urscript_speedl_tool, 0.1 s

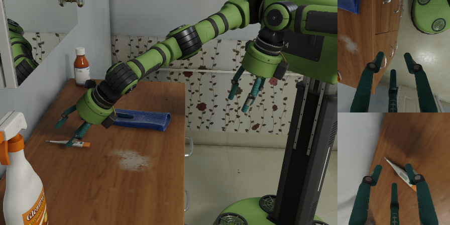R -254 551 911, -65 75 9, 50 33 80, 56. L 199 431 891, -25 96 10, 82 16 54, 49. Camera 1429, 1 47 88, 100 -3 0

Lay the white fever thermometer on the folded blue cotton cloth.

speedl(in_tool([-0.030, 0.017, 0.019, 0.00, 0.00, 0.00]), a=5) # right
rq_move(178) # right
speedl(in_tool([0.000, 0.000, 0.000, 0.00, 0.00, 0.00]), a=5) # left
rq_move(131) # left
